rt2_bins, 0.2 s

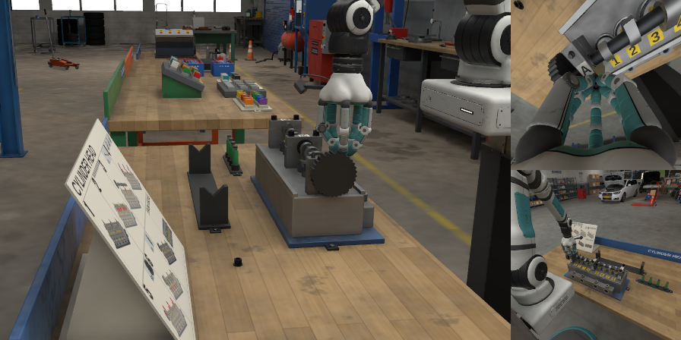R 453 181 193, 3 8 -100, -100 0 -3, 11, tips 0 -15 147, 14 -4 148, 8 11 148, -8 11 148, -13 -4 148. Base. Camera 825 1316 466, -16 -95 -26, -99 17 1

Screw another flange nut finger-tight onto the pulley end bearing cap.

0 128 128 128 128 133 54 255 128 135 124 117 131 122 125 124 122 133 120 122 138 131 122 128 128 128
